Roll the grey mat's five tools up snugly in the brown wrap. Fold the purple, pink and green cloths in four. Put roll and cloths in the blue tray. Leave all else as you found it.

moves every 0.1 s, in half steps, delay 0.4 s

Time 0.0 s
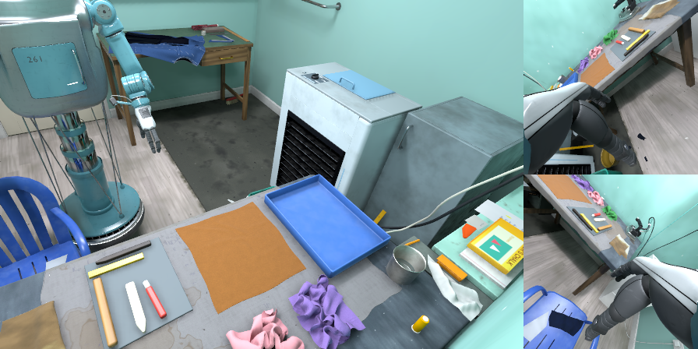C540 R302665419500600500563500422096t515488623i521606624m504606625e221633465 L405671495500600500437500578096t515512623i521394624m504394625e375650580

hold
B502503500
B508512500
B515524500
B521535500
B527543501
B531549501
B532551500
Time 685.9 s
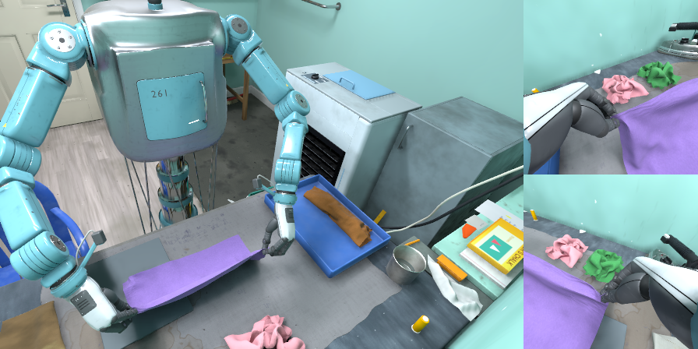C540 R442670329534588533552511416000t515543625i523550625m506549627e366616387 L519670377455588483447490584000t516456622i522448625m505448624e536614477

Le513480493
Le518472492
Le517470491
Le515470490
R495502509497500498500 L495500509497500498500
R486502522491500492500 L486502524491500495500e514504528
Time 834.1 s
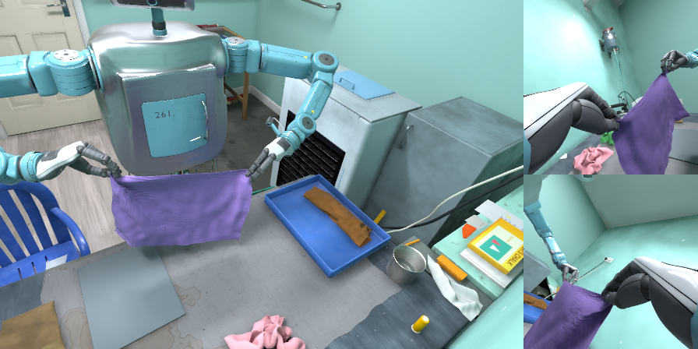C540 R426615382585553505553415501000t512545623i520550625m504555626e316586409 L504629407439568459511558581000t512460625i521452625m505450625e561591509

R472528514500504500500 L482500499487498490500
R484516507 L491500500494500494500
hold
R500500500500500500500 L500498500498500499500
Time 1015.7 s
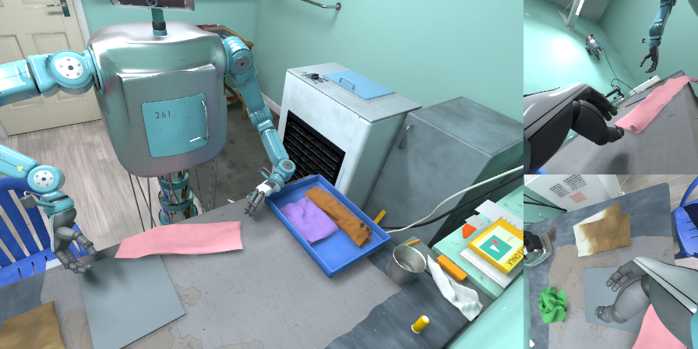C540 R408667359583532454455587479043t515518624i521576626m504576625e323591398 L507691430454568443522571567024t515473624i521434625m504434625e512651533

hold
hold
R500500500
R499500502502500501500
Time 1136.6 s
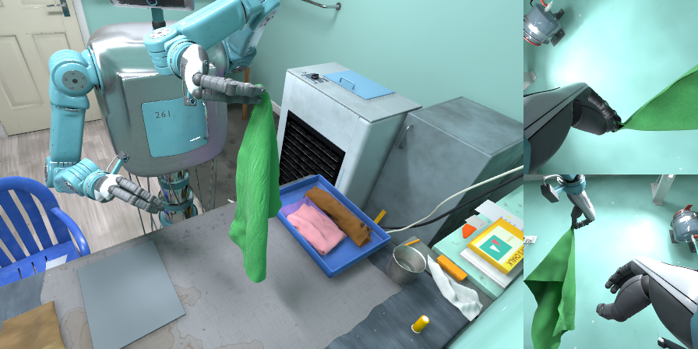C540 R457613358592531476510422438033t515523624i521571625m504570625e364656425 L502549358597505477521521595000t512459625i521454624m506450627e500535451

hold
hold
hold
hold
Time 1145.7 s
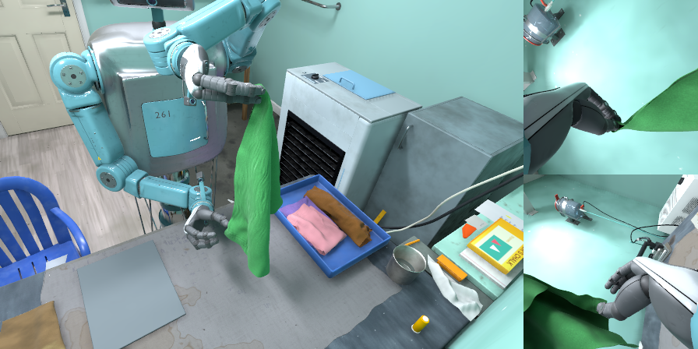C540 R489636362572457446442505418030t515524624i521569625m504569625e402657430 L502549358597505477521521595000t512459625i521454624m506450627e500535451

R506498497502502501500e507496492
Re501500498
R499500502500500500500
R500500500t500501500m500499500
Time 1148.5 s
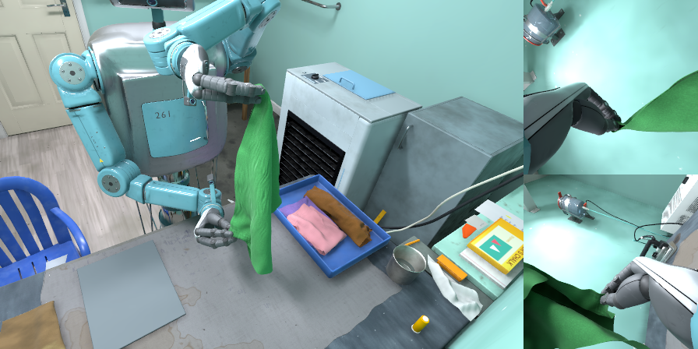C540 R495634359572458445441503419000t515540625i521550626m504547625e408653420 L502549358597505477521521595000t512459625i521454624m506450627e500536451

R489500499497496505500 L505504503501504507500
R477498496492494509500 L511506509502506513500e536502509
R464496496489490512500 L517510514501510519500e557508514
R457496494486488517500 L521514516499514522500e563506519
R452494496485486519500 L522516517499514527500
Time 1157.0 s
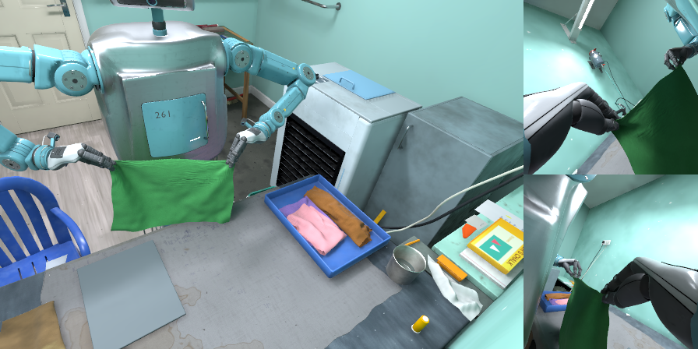C540 R407636414580556521560428465000t513543625i523549625m505550627e322566402 L489640432454568443522571567000t511458624i521454624m506449627e549612538

R502522485 L506510485
R503524479 L509522480
R505524475 L509526475
R504526472 L509526473
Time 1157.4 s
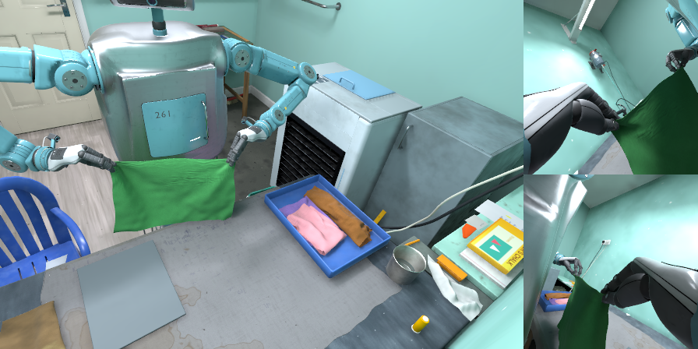C540 R407637413580556521560428465000t513543625i523549625m505550627e322567402 L490638431454568443522571567000t511458624i521454624m506449627e550611537

R504526468 L509526471
R505526466 L509528468
R506528464 L510528466
R506528464 L510528466
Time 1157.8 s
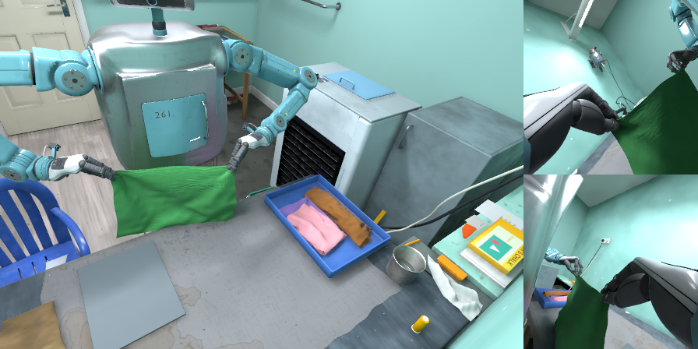C540 R408642410580556521560428465000t513543625i523549625m505550627e321572401 L491641428454568443522571567000t511458624i521454624m506449627e550613534

R506528464500500500500 L510530466
R505528466 L508530465
R505528466 L508530465
R506530464 L510530466
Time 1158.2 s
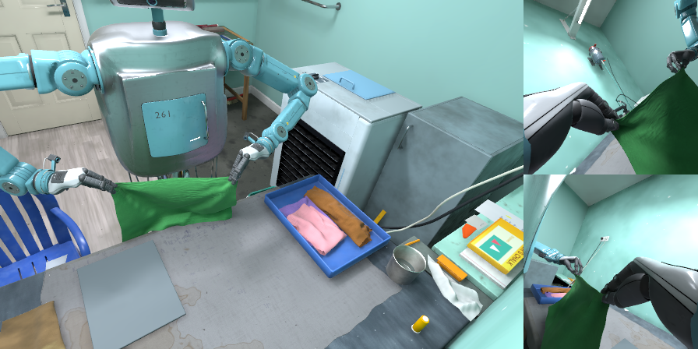C540 R409648402580556521560428465000t513543625i523549625m505550627e321579401 L492648420454568443522571567000t511458624i521454624m506449627e550618527

R506530464 L509532468
R505530466 L510532466
R505530466 L509532468
R505530466 L509530468
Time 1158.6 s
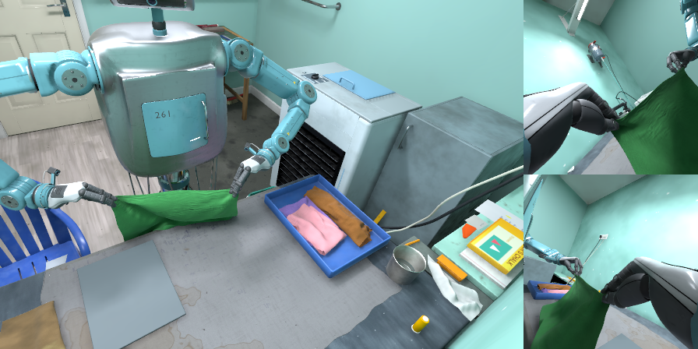C540 R411654395580556522560428465000t513543625i523549625m505550627e321586400 L494654413454568443522571567000t511458624i521454624m506449627e550622521

R504528468 L509530468
R504528468 L510530469
R506528469 L509528471
R506528469 L507528472
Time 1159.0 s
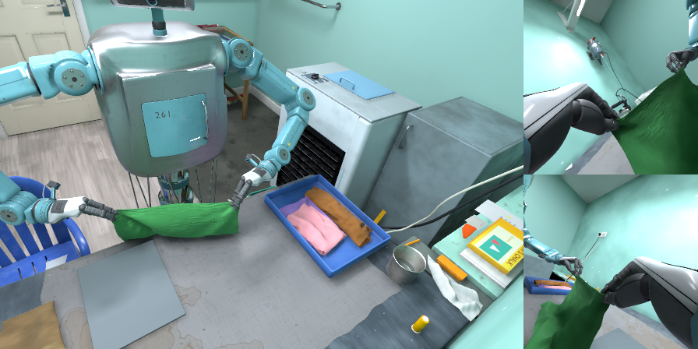C540 R412660388580556522560428465000t513543625i523549625m505550627e322594400 L495660407454568443522571567000t511458624i521454624m506449627e548626514

R504526468 L508528470
R504524468 L509524468
R504520468 L509520468
R503516470 L508518470
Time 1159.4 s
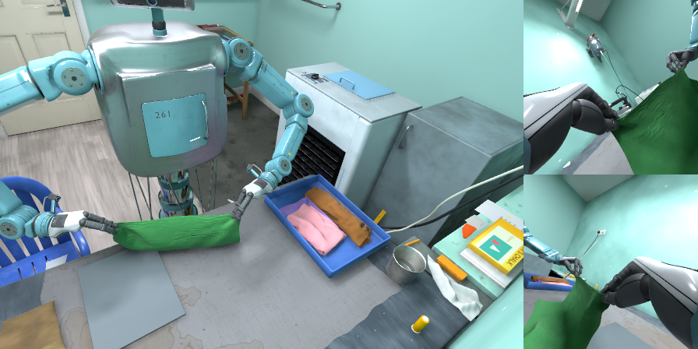C540 R414666382580556522560428465000t513543625i523549625m505550627e324602399 L497667400454568443522571567000t511458624i521454624m506449627e546629508

R503514470 L509514471
R506512469 L509512471
R505510471 L509510473
R502504480 L507506483
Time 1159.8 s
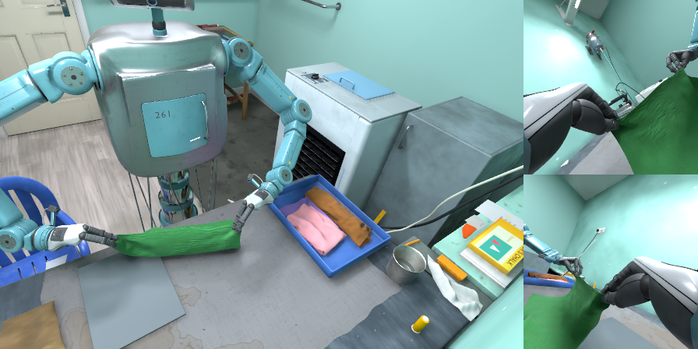C540 R415671376580556522560428465000t513543625i523549625m505550627e327609399 L498671394454568443522571567000t511458624i521454624m506449627e544632502

L504502493
R498500499 L503500499
hold
hold
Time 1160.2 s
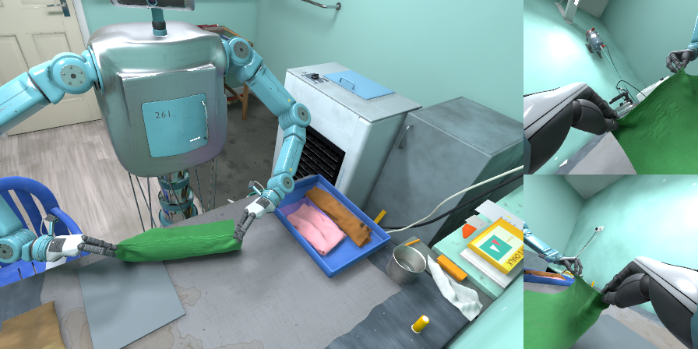C540 R416674370580556522560428465000t513543625i523549625m505550627e330613398 L499674388454568443522571567000t511458624i521454624m506449627e543633496

R499498493 L504500497
R502498485 L505500496
R502498480 L504500493
R502498485
R497500505 L501500507
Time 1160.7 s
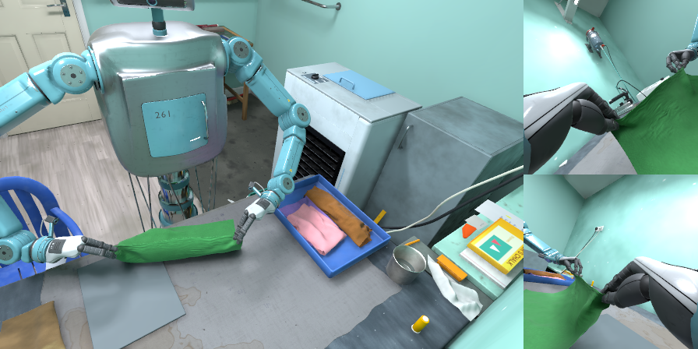C540 R416674370580556521560428465000t513543625i523549625m505550627e330613397 L499674388454568443522571567000t511458624i521454624m506449627e542633495

R491500527 L498500524
R488500542 L496502535
R487502543 L495502538
R489504544 L493502537
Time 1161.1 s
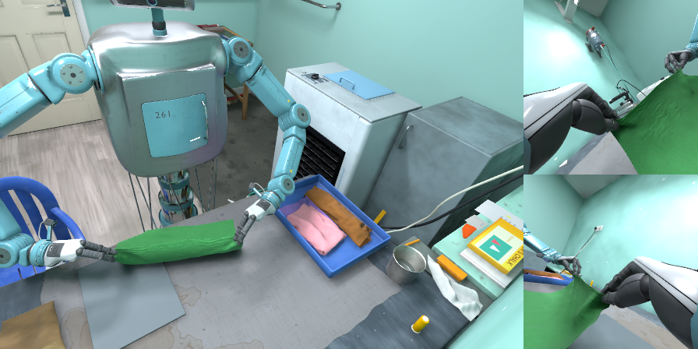C540 R417673367580556522560428465000t513543625i523549625m505550627e331614397 L499674387454568443522571567000t511458624i521454624m506449627e542633494

R490502542 L495504538
R489502544 L494506540
R487506543 L493506542
R487508543 L494508543
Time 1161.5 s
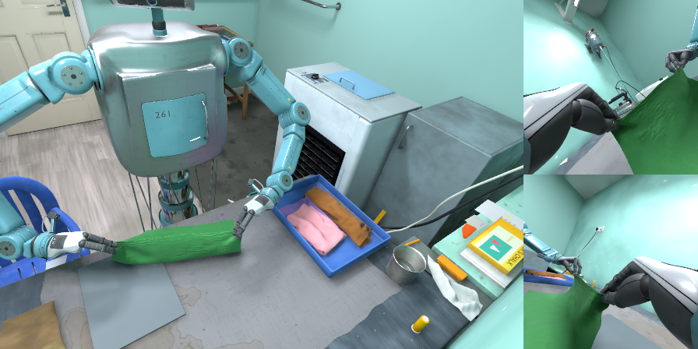C540 R415674374580556521560428465000t513543625i523549625m505550627e329612398 L498674393454568443522571567000t511458624i521454624m506449627e543633499

R490510542 L495510541
R491514541e497496501 L495514538
R489520540e498502503 L495520538
R489524535 L496524535
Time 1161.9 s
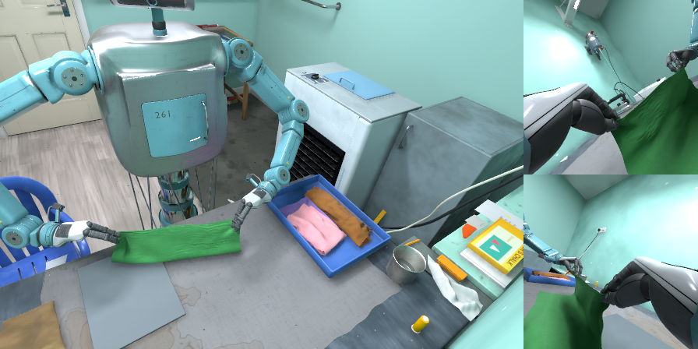C540 R414674382580556521560428465000t513543625i523549625m505550627e326610400 L497675400454568443522571567000t511458624i521454624m506449627e543634507

R490528534 L496528532
R491530529 L498528529
R492530526 L497528526
R494528522 L499528522e486512517
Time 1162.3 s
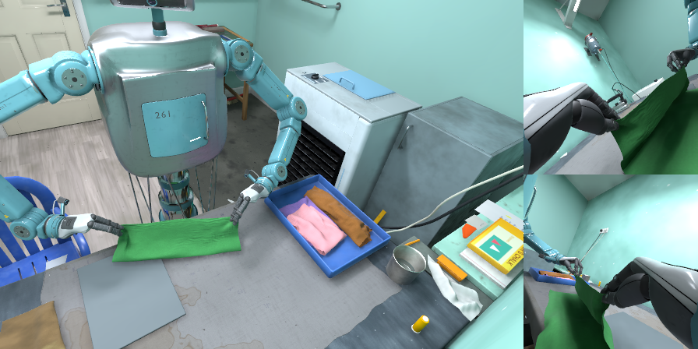C540 R412677392580556521560428465000t514543625i523549625m505550627e325610401 L495678409454568443522571567000t511458624i521454624m506449627e542635514

R494528519 L501528519e486512513
R492528518 L499528518e488508509
R493528517 L499526518e489508508
R493526517 L500526516e489508508
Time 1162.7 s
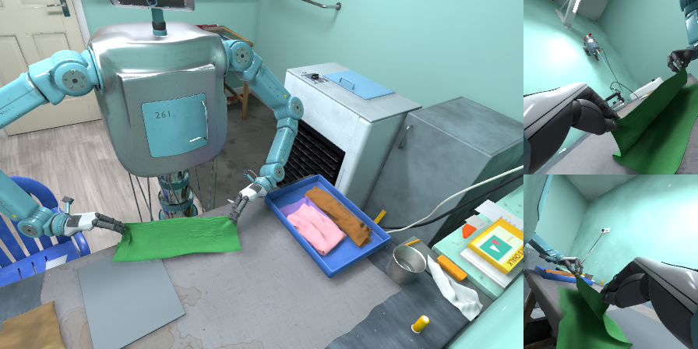C540 R410684398580556521560428465000t514543625i523549625m505550627e326614404 L494683415454568443522571567000t511458624i521454624m506449627e539637519

R496524516 L500522516
R494520515 L501520514
R494520515 L499520513
R494520515 L499520513
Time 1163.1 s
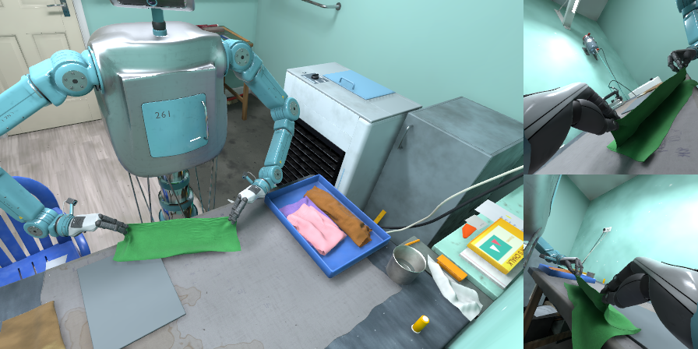C540 R409689402580556521560428465000t514543625i523549625m505550627e327619406 L493689419454568443522571567000t511458624i521454624m506449627e536639521

R494518515 L499518513
R495512509 L501510510
hold
hold
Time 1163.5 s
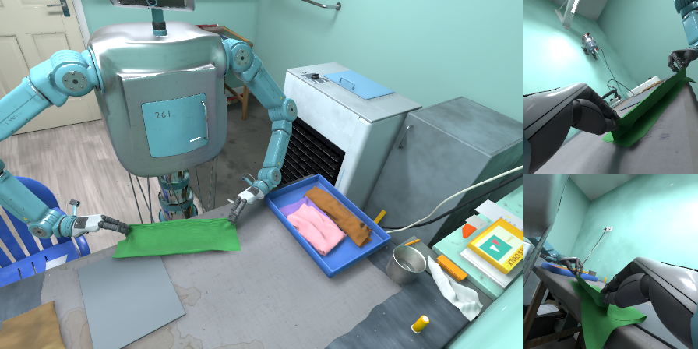C540 R409694405580556521560428465000t514543625i523549625m505550627e328622407 L493694422454568443522571567000t511458624i521454624m506449627e534641523

hold
hold
R492500498 L497502501
R486502497 L493504501
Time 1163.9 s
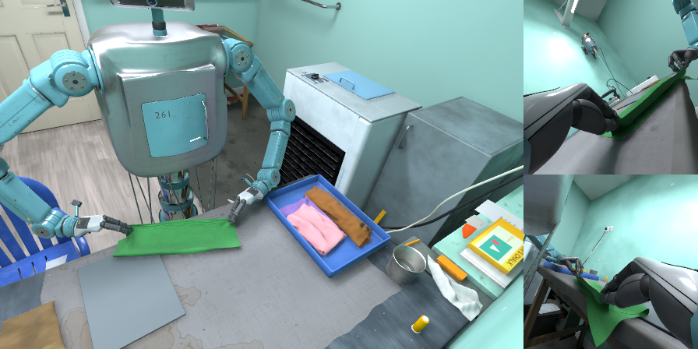C540 R408696407580556521560428465000t514543625i523549625m505550627e329624409 L492696424454568443522571567000t511458624i521454624m506449627e533641524

hold
L500502500
hold
hold
hold
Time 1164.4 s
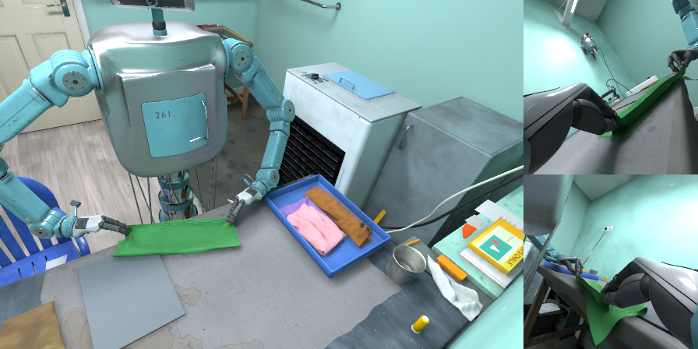C540 R407697407580556521560428465000t514543625i523549625m505550627e329624409 L491696424454568443522571567000t511458624i521454624m506449627e532642524

Rt504519492i497488494m500492495 Lt506480492i498509496m499507495
Rt502503497i499504500m499503498 Lt505496497i499496500m498497497
Rt502488500i499513500m499515500 Lt504511500i500484502m498485500
Rt502483500i499514499m500515499 Lt505515500i501481501m499486499
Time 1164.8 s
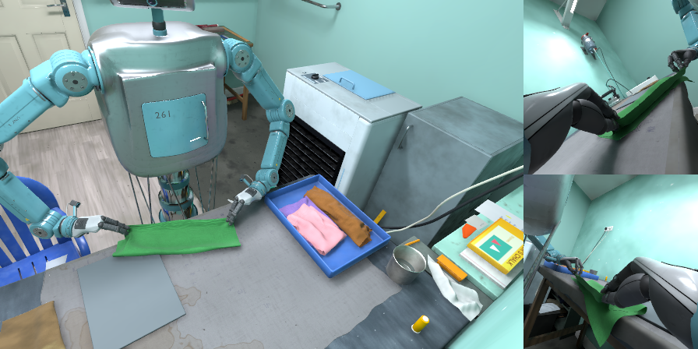C540 R407697407580556521560428465000t514543625i523549625m505550627e329624409 L491696424454568443522571567000t511458624i521454624m506449627e532642523

Rt501482501i499513499m500512500 Lt505516501i501482499m500489500
Rt500491501i500506500 Lt501508500i501490499m500496499
Rt500498500i500501500m500501500 Lt500502500i500497500
hold
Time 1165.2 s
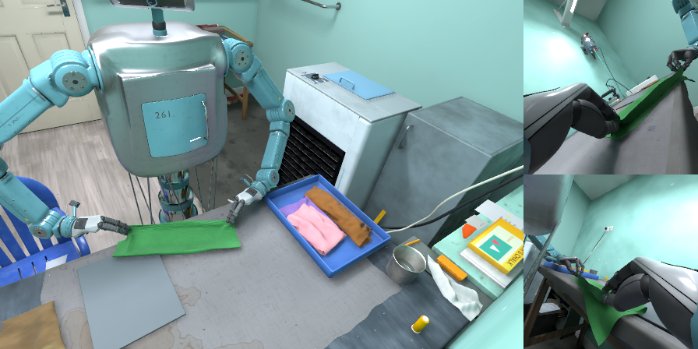C540 R407697407580556521560428465005t515539624i522558626m504559626e329624409 L491696424454568443522571567005t513463624i520446626m504440626e532642523

Li500501500
Li500501500
hold
hold
R490498497 L508498507
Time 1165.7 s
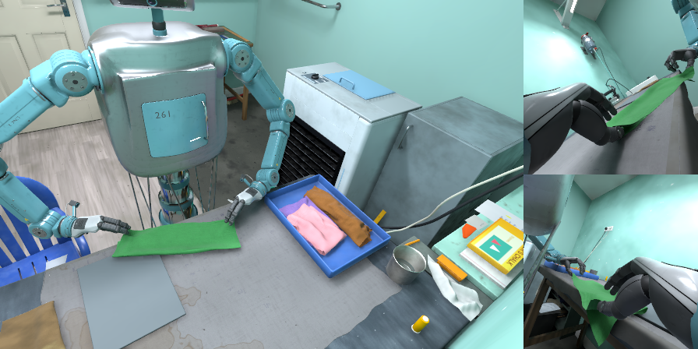C540 R407697407580556521560428465025t516527624i521567625m504567625e329624408 L491696424454568443522571567025t515473624i521433625m504433625e532642523

R481498496 L517496514
R477498496 L521496519
R479498497 L520494518
R477496496 L521494519
R477496496 L521492519
R474496497 L524488523
R472498496 L526486526
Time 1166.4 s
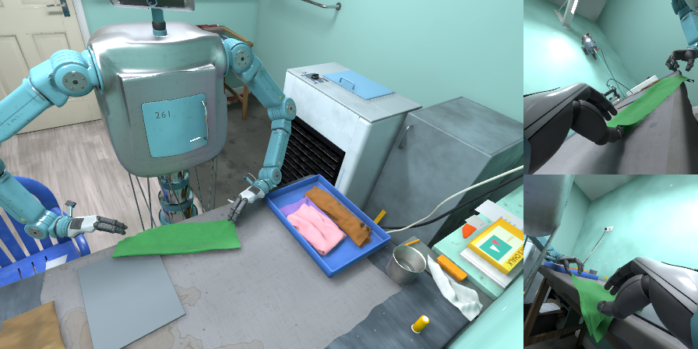C540 R404696406580556521560428465024t516527624i521567625m504566625e328623408 L494696426454568443522571567024t515473624i521434625m504433625e534640525

R468498496 L526482526
R465500496498500499500 L526478524
R461502496490500497500 L524474518
R459508495482498495500 L522474514
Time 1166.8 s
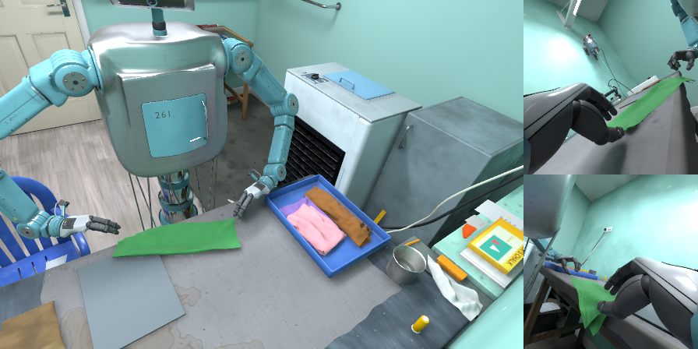C540 R399695405580556521560428465024t516527624i521567625m504566625e327621408 L499694431454568443522571567024t515473624i521434625m504433625e536637529

R464512496474498492500 L517476510
R471516498468498491500 L514478508
R479520500466498490500 L509484505
R488520500468498491500 L505488503
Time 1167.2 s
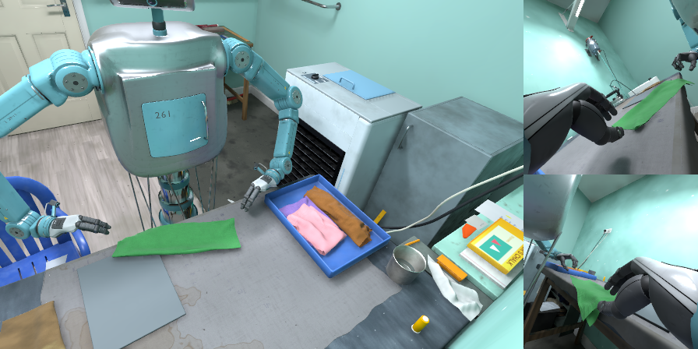C540 R391695404580556520559427467024t516527624i521567625m504566625e326620409 L504689436454568443522571567024t515473624i521434625m504433625e539631533

R495516502474498492500
R497512501480500495500 L502496501
R500508500488500498500
hold
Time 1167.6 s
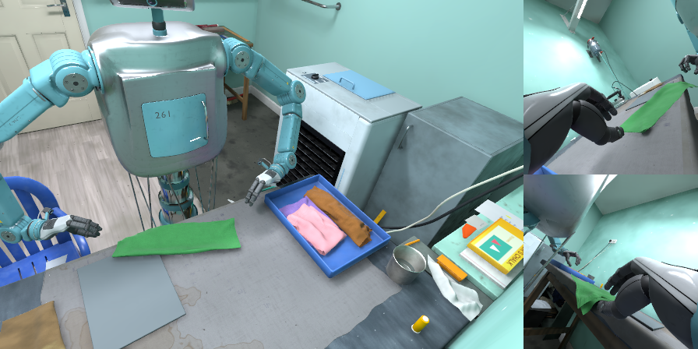C540 R385698403584554509555418485024t516527624i521567625m504566625e328625412 L507685437454568443522571567024t515473624i521434625m504433625e542627535

hold
hold
R504502497500498500500t500494500i500506500m500506500
R509504496500496500500t500489500i500511500m500512500
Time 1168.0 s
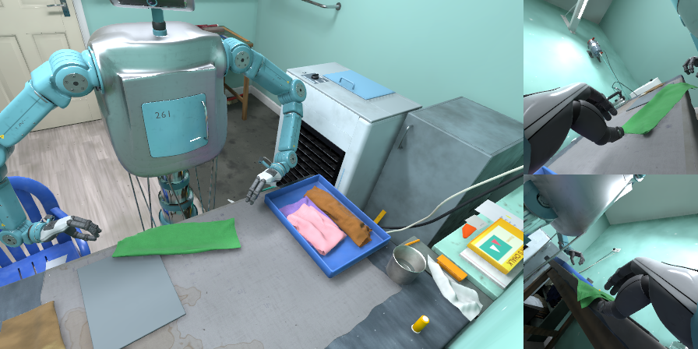C540 R384701403586552502552414498024t516527624i521567625m504566625e330630414 L508684438454568443522571567024t515473624i521434625m504433625e542626535

R512504495500496500500t500484500i500516500m500516500
R515504494499496502500t500482500i500517500m500517500
R517506494499494502500t500485500i500515500m500514500
R517506494499494502500i500509500
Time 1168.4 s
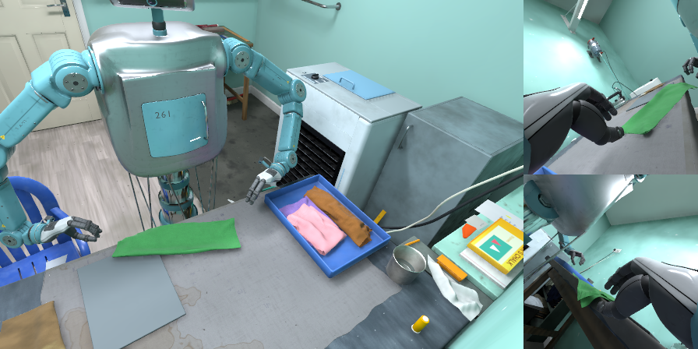C540 R385701403586552502552414499030t515524624i521570625m504570625e331630413 L508684438454568443522571567024t515473624i521434625m504433625e542626535

R516506495499494502500
R516506495
R518506496498496499500
R519506495498494499500
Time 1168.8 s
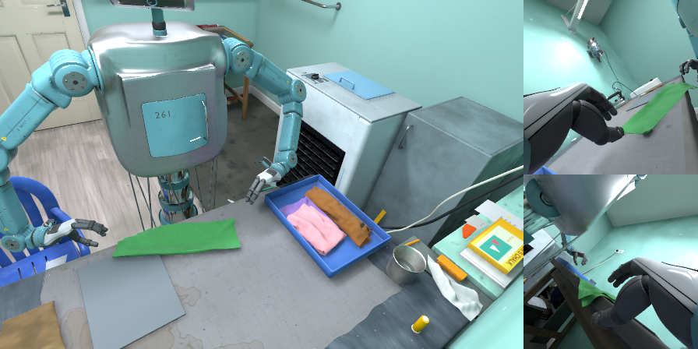C540 R388703402585552505552415502070t515505624i521590626m504590626e332631412 L508684438454568443522571567024t515473624i521434625m504433625e542626535

R521506496
R520506497499496502500
R522506498
R523506497500498500500
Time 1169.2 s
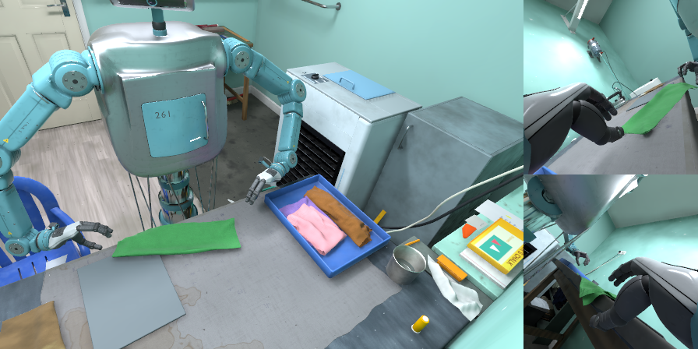C540 R391704401585553507552415504074t515502624i521592625m504591626e334633411 L508684438454568443522571567024t515473624i521434625m504433625e542626535

R523506497
R522506498
R519504499
R519504499
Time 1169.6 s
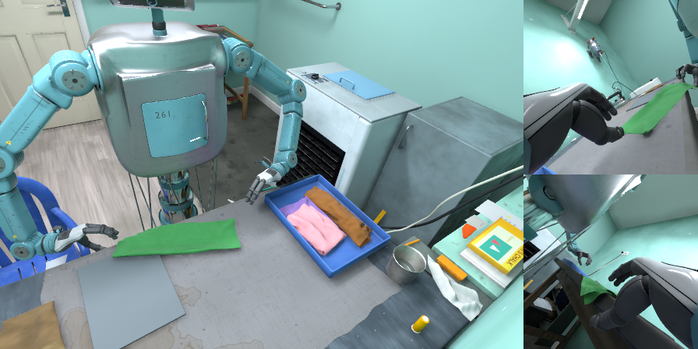C540 R396705400584553510553415506074t515502624i521592625m504591626e336634410 L508684438454568443522571567024t515473624i521434625m504433625e542626535

R519504499
R520504502
R519504504
R518502505
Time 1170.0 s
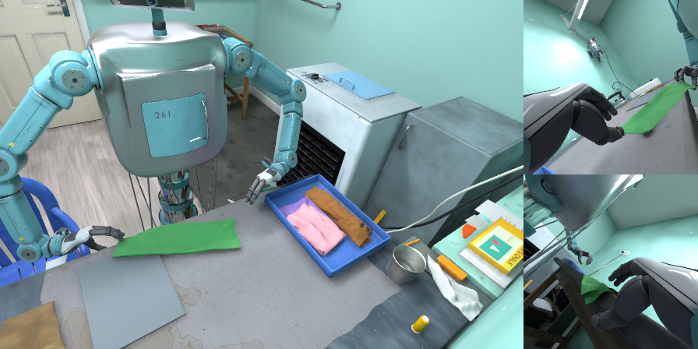C540 R400706400584553510553415506074t515502624i521592625m504591626e338636410 L508684438454568443522571567024t515473624i521434625m504433625e542626535

R517500507
R516500509
R516500509
R516500509
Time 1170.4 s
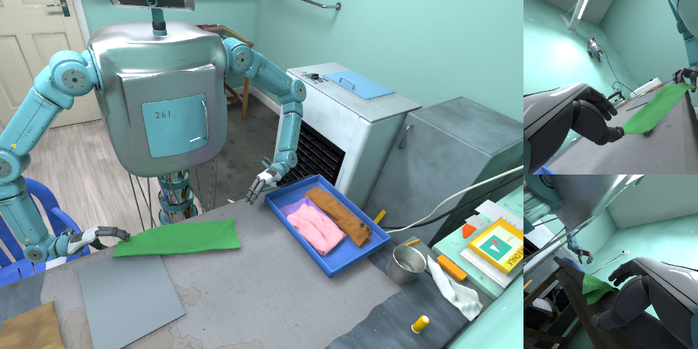C540 R404707401584553510553415506074t515502624i521592625m504591626e340637410 L508684438454568443522571567024t515473624i521434625m504433625e542626535

R516500509e503498495
R515500511
R514500508
R513500510
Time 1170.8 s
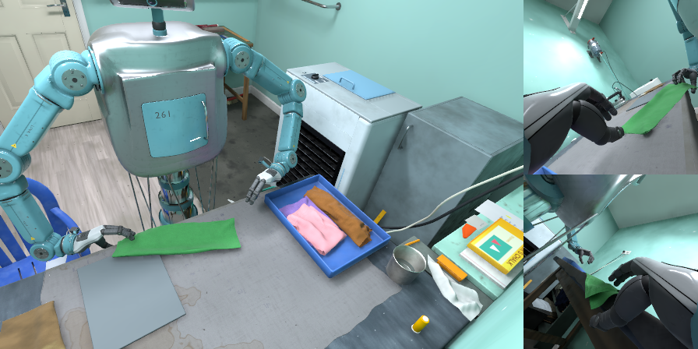C540 R408707402584553510552415506074t515502624i521592625m504591626e340637410 L508684438454568443522571567024t515473624i521434625m504433625e542626535

R515500511
R516500509
R516500509
R514498508t500504500i500498500m500497500
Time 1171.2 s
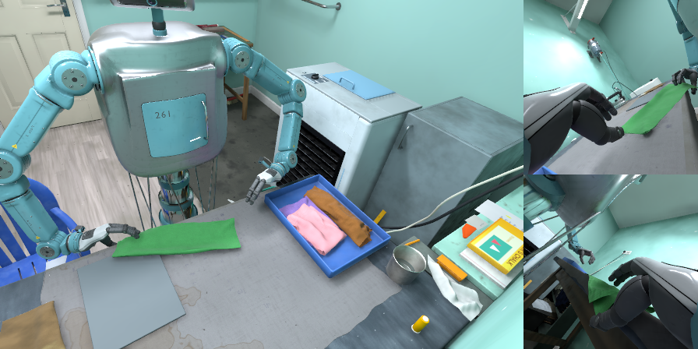C540 R411707404584553510553415506074t515502624i521592625m504591626e340637410 L508684438454568443522571567024t515473624i521434625m504433625e542626535

R506496506m500499500
R499494502t500511500i500494500m500497499
R495492502t500505500i500496500m500496500
R493492501t500505500i500495500m500495500
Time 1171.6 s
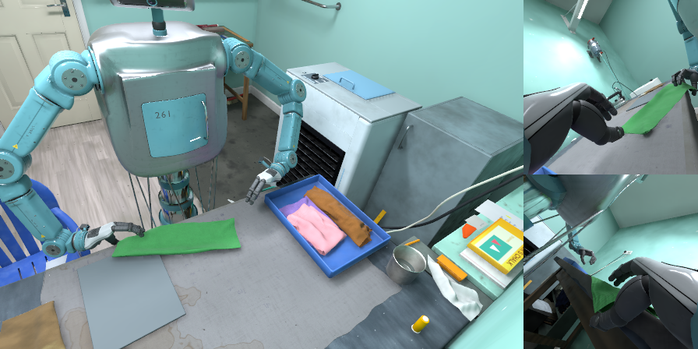C540 R414707406584553510553415506074t515502624i521592625m504591626e341638410 L508684438454568443522571567024t515473624i521434625m504433625e542626535

R493492501t500503500i500495500m500495500
R495492502t500504500i500493500m500495500
R494492503t500504500i500495500m500495500
R494492503t500504500i500495500m500495500
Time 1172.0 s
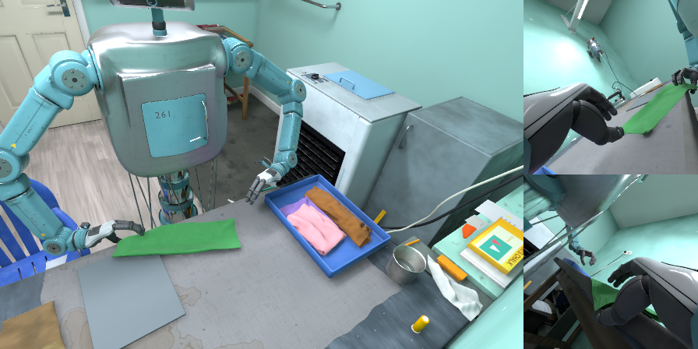C540 R414706407584553510553415506061t516510624i521587625m504587625e339637410 L508684438454568443522571567024t515473624i521434625m504433625e542626535

Ri500496500m500495500
Rt500504500m500499500
Rt500512499i500492499m500496499
Rt500501500i500498500m500499500
